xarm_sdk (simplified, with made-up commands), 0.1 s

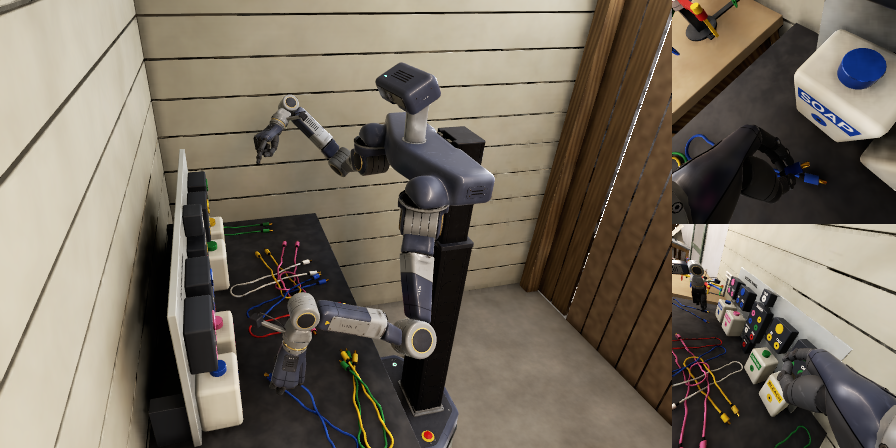R 407 -428 333, 12 32 -94, 76 58 30, 0, tips 33 78 94, 29 110 121, 6 41 64, -10 38 59, -22 37 54. L 488 340 68, 7 -55 -83, -30 -81 51, 9, tips 15 -34 124, 23 -59 126, 6 -58 125, -10 -43 56, -22 -42 51. Base. Camera 567 1184 1014, -22 -83 -51, -97 24 2
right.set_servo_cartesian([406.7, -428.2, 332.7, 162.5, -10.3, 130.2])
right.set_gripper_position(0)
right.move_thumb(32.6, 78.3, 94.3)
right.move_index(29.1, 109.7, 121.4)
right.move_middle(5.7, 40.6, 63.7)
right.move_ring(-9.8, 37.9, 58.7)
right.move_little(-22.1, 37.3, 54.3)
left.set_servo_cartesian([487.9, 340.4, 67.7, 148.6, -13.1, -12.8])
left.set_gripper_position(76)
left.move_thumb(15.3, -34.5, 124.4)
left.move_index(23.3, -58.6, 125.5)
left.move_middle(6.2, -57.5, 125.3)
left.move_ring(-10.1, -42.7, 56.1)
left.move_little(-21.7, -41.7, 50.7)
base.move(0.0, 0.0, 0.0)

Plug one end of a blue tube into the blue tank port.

right.set_servo_cartesian([406.7, -428.3, 332.5, 162.5, -10.3, 130.3])
right.move_thumb(32.5, 78.6, 94.9)
right.move_middle(5.7, 40.6, 63.6)
right.move_little(-22.0, 37.3, 54.2)
left.set_servo_cartesian([497.2, 345.2, 64.1, 142.2, -12.2, -4.4])
left.set_gripper_position(0)
left.move_thumb(16.8, -49.7, 119.1)
left.move_index(22.4, -50.7, 123.1)
left.move_middle(5.7, -50.3, 122.0)
left.move_ring(-10.4, -42.2, 55.9)
left.move_little(-21.3, -41.7, 50.5)
